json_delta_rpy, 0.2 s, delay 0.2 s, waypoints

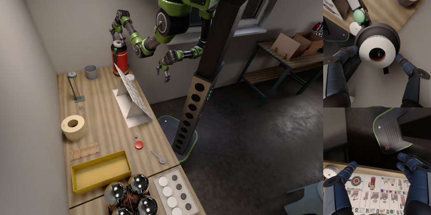R 224 -45 169, 0 0 -100, -94 33 0, 92, tips 0 -55 146, 12 54 147, -12 54 147. L 672 -57 307, -1 0 -100, 100 -9 -1, 84, tips 0 51 146, 12 -50 147, -12 -50 147. Base. Camera -265 960 1041, 27 -61 -74, -85 -51 11

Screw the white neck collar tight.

{"right": {"position": {"x": 0.1, "y": -0.4, "z": -0.1}, "rotation": {"roll": 0.3, "pitch": 0.3, "yaw": -0.4}, "thumb": {"thumb_x": 0.0, "thumb_y": -0.2, "thumb_z": 0.0}, "index": {"index_x": 0.0, "index_y": 0.0, "index_z": -0.3}, "middle": {"middle_x": 0.0, "middle_y": 0.3, "middle_z": 0.0}}, "left": {"position": {"x": 0.8, "y": 1.0, "z": -1.1}, "rotation": {"roll": -0.2, "pitch": -0.3, "yaw": 53.0}, "grip": 0.70, "thumb": {"thumb_x": 0.0, "thumb_y": 2.9, "thumb_z": -0.1}, "index": {"index_x": 0.0, "index_y": -0.9, "index_z": -0.1}, "middle": {"middle_x": 0.0, "middle_y": -1.9, "middle_z": 0.0}}, "base": {"forward": -0.1, "left": -0.1, "turn_left": 0.0}}
